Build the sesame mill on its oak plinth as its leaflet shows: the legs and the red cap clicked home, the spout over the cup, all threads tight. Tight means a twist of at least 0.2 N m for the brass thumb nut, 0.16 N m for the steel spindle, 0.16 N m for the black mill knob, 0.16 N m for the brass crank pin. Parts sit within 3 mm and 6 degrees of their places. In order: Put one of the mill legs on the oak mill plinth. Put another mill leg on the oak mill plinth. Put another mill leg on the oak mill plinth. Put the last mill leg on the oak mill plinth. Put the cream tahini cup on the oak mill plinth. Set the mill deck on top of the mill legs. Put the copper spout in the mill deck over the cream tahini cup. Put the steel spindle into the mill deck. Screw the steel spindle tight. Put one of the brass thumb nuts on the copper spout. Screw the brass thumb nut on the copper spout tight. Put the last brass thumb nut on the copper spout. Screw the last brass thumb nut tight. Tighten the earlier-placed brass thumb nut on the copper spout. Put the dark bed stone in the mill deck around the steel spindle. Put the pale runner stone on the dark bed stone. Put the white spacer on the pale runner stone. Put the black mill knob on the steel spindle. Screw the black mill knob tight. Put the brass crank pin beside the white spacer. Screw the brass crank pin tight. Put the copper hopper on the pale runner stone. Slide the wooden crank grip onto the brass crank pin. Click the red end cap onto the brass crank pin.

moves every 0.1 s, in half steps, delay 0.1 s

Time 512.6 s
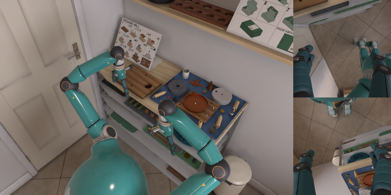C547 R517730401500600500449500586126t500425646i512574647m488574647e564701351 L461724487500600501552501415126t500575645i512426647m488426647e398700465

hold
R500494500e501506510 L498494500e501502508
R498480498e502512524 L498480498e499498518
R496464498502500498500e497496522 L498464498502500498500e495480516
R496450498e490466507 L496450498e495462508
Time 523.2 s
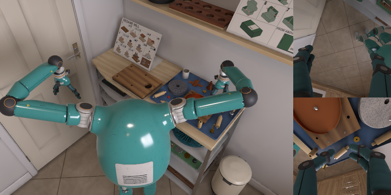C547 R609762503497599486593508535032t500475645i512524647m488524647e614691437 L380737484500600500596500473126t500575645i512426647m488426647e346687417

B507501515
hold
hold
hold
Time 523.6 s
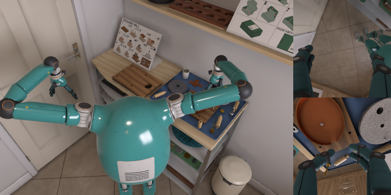C547 R604762512497599485591508540032t500475645i512524647m488524647e612691447 L376737483500600500598500478126t500575645i512426647m488426647e346687414

hold
hold
R512502501500508500500
R530502500500518500500
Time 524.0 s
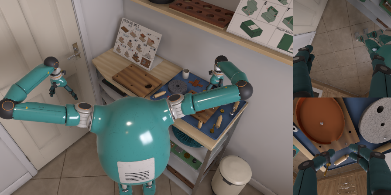C547 R604762512497599486592508539032t500475645i512524647m488524647e612691446 L376737482500600500598500478126t500575645i512426647m488426647e346687414

R556504500498532500500
R578508503498544500500
R592510504498552500500
R596508504498556502500
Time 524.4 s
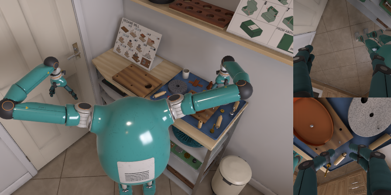C547 R615763512494599486598509518032t500475645i512524647m488524647e612691447 L376737482500600500598500478126t500575645i512426647m488426647e346687414

R598508502498558502500
R598510502498558500500
R594510502498554500500
R586508503498550500500
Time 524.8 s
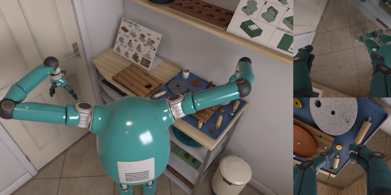C547 R636765513486598488596510476032t500475645i512524647m488524647e613693453 L376737482500600500598500478126t500575645i512426647m488426647e346687414

R564506502500538500500
R540504501500524500500
R520502499
R506500500500502498500
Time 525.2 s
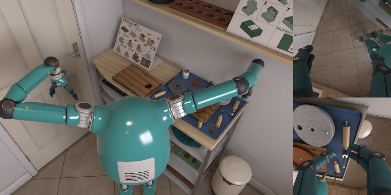C547 R650766513482598492585511449032t500475645i512524647m488524647e613697461 L376737482500600500598500478126t500575645i512426647m488426647e346687414

hold
hold
R500512502
R500528504
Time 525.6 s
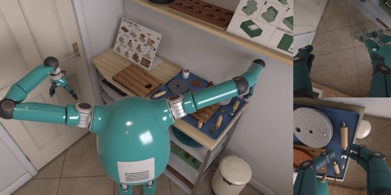C547 R651766513483598492585510448032t500475645i512524647m488524647e613697461 L376737482500600500598500478126t500575645i512426647m488426647e346687414

R500554504
R500574504
R502502502500500500500
hold
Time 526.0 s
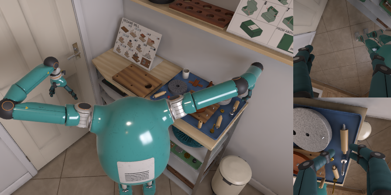C547 R651772513485599494585510449032t500475645i512524647m488524647e613698461 L376737482500600500598500478126t500575645i512426647m488426647e346687414

hold
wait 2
Rt500501500i500499500m500499500
Rt500505500i500494500m500494500
hold
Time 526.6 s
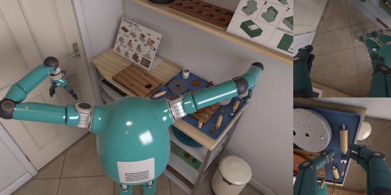C547 R651772513485599493585510449032t500475645i512524647m488524647e613698461 L376737482500600500598500478126t500575645i512426647m488426647e346687414

Rt500505500i500494500m500494500
Rt500505500i500494500m500494500
Rt500505500i500494500m500494500
Rt500505500i500494500m500494500
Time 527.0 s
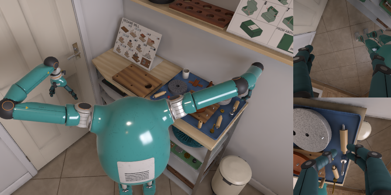C547 R651772513485599493585510449020t500481645i512517647m488517647e613698461 L376737482500600500598500478126t500575645i512426647m488426647e346687414

Rt500505500i500494500m500494500
Rt500505500i500494500m500494500
Rt500505500i500494500m500494500
Rt500505500i500494499m500494499
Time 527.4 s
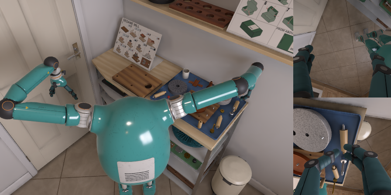C547 R651772513485599493585510449007t500487645i512511647m488511647e613698461 L376737482500600500598500478126t500575645i512426647m488426647e346687414

Rt500505500
Rt500505500i500497500m500497500
R496492502t500503499i500498499m500498499
R490478505t500511494i500490496m500490496
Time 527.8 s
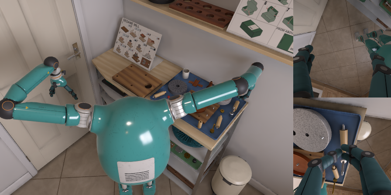C547 R651772513485599493585510449000t500492645i512505646m488505646e613698461 L376737482500600500598500478126t500575645i512426647m488426647e346687414

R473456512t500520488i500482491m500482491
R451434519t500525483i500478488m500478488
R428430529t500518489i500485492m500485492
R408442538t500511494i500491496m500491496
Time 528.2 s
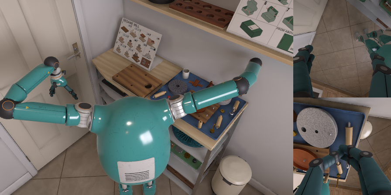C547 R646763516484598493585510449000t500497643i512500645m488500645e613695459 L376737482500600500598500478126t500575645i512426647m488426647e346687414

R395462545t500504498i500497499m500497499
R387482549t500498501i500502501m500502501
R383494550t500498501i500502501m500502501
R379498552500498502500t500498500
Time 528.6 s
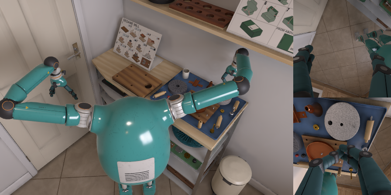C547 R624754525485599493585510449000t500495644i512501646m488501646e612693457 L376737482500600500598500478126t500575645i512426647m488426647e346687414

R379498552502498500500t500499500i500501500m500501500
R379500550504500498500
R379500550508500497500
R379500550514500495500
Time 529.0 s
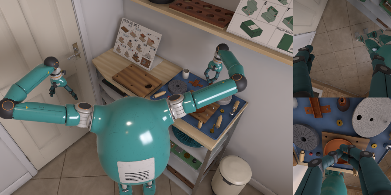C547 R598754536486599494586509449000t500494644i512503646m488503646e612695465 L376737482500600500598500478126t500575645i512426647m488426647e346687414

R379500550517500491500
R379500550519498489500e482504557
R379500550523498488500
R379498548525500488500i500499500
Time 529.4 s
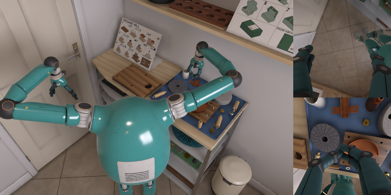C547 R572754547492600505587509451000t500494644i512503646m488503646e609698476 L376737482500600500598500478126t500575645i512426647m488426647e346687414

R379506546525500486500t500501500m500499500
R379500550529498484500
R379500548533498484500
R379500548533500484500e424508591
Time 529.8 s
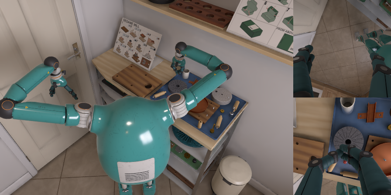C547 R546754558503597524588509454000t500494644i512502646m488503646e600700493 L376737482500600500598500478126t500575645i512426647m488426647e346687414

R379502548535500482500e410506592
R377504548537500480500e395510589
R377502548539498481500e383512578
R379508546539498479500e372514568
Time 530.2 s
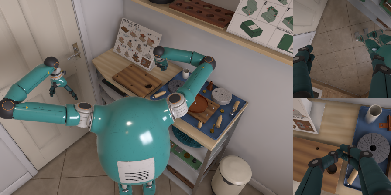C547 R520754569516586548590508457000t500494644i512502646m488502646e581702513 L376737482500600500598500478126t500575645i512426647m488426647e346687414

R379514546541498477500
R379518548541498477500
R381522548543500477500
R383528546543500477500e343524514
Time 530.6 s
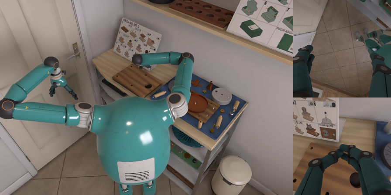C547 R494756579527566571591505460000t500494644i512502646m488502646e552706525 L376737482500600500598500478126t500575645i512426647m488426647e346687414

R385536545543498477500e331512495
R387540547545498475500e324518473
R400544542541498477500e339548460
R418548535533498482500e367570450
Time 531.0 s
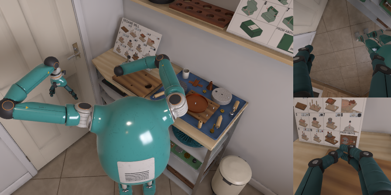C547 R469762590536534587592502462000t500494644i512502646m488502646e516711525 L376737482500600500598500478126t500575645i512426647m488426647e346687414

R446546526523498486500e405570454
R473540514514498493500e448554469
R492530506504500498500
hold
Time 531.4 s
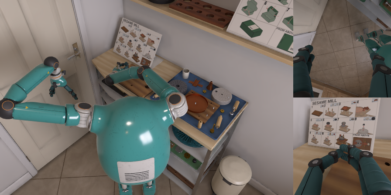C547 R456770595537514592593500463000t500494644i512502646m488502646e494724516 L376737482500600500598500478126t500575645i512426647m488426647e346687414

hold
hold
R502502500
R512502497496500502500t500499500i500501500m500501500
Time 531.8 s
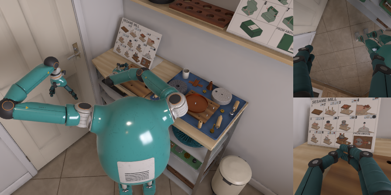C547 R456771596537513592593500463000t500494644i512502646m488502646e493726515 L376737482500600500598500478126t500575645i512426647m488426647e346687414

R527500490490500505500t500491501i500510501m500509501
R549496483481500511500t500483502i500517501m500516501
R572496471471502516500t500482501i500520500m500520500
R592494464465502518500i500515500m500515500
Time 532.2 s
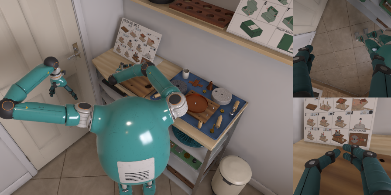C547 R463771593536525590593501463011t500484645i512512647m488512647e501719520 L376737482500600500598500478126t500575645i512426647m488426647e346687414

R608496459459502523500
R617496454455502525500
R621494452455502525500
R621496452455502523500
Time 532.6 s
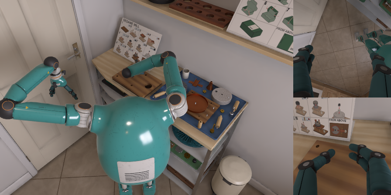C547 R486771583530555578592505461031t500475645i512524647m488523647e529704527 L376737482500600500598500478126t500575645i512426647m488426647e346687414

R621496452457502523500
R621498452457502523500e651468452
R623498454459502521500e644472437
R623498454459502521500
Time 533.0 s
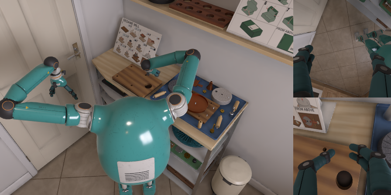C547 R512771572519580556590508458032t500475645i512524647m488524647e563696520 L376737482500600500598500478126t500575645i512426647m488426647e346687414

R621498452461502521500
R621500452463502520500
R621498454467502518500
R619498454469502516500
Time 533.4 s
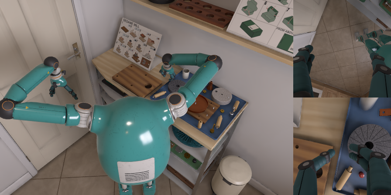C547 R538771561506594532588510454032t500475645i512524647m488524647e590694503 L376737482500600500598500478126t500575645i512426647m488426647e346687414

R619500452469500516500
R619498452471500516500
R621498452473502514500
R619500452475502514500
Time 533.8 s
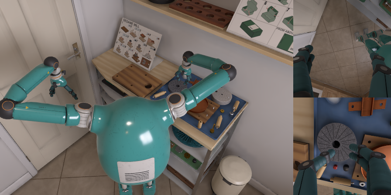C547 R563771551494599512587511452032t500475645i512524647m488524647e604695484 L376737482500600500598500478126t500575645i512426647m488426647e346687414

R619500452479500511500
R619500452481500509500
R619500452485500509500
R617500452488500507500
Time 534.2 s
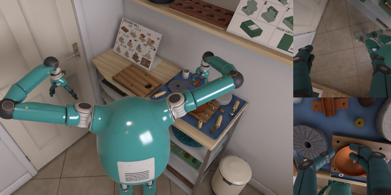C547 R588771540486599497585511449032t500475645i512524647m488524647e610696471 L376737482500600500598500478126t500575645i512426647m488426647e346687414

R617500450492500503500
R619500450
R619500450498500500500
R617502450
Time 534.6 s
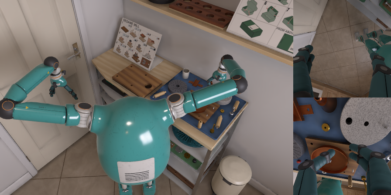C547 R614771529483598492585511449032t500475645i512524647m488524647e613696462 L376737482500600500598500478126t500575645i512426647m488426647e346687414

R613512453
R611522453
R605534457
R594540462
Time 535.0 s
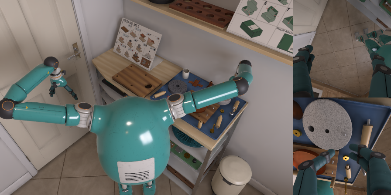C547 R638774519482598492585511448032t500475645i512524647m488524647e613697460 L376737482500600500598500478126t500575645i512426647m488426647e346687414

R568534472500500498500
R543522481
R520510493
hold
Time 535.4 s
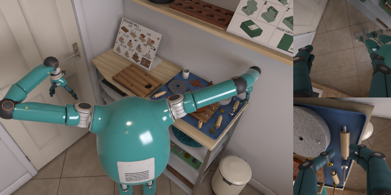C547 R651780513484598492585510449032t500475645i512524647m488524647e613700464 L376737482500600500598500478126t500575645i512426647m488426647e346687414

hold
hold
R498510502
R498522502
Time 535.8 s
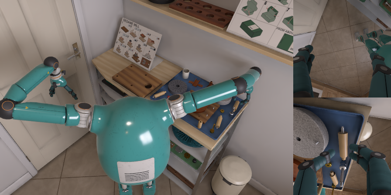C547 R651781513485599493585510449032t500475645i512524647m488524647e613700464 L376737482500600500598500478126t500575645i512426647m488426647e346687414

R498536500
R500544502
R500500500500500500500m500501500
hold
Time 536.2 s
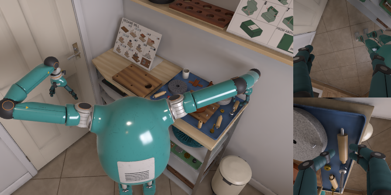C547 R651784513485599494585510449032t500475645i512524647m488524647e613701465 L376737482500600500598500478126t500575645i512426647m488426647e346687414

R500500500
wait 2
Rt500501500i500498500m500498500
Rt500504500i500495500m500495500
hold
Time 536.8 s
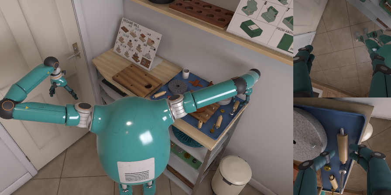C547 R651784513485599493585510448032t500475645i512524647m488524647e613701465 L376737482500600500598500478126t500575645i512426647m488426647e346687414

Rt500504500i500495500m500495500
Rt500504500i500495500m500495500
Rt500504500i500495500m500495500
Rt500504500i500495500m500495500
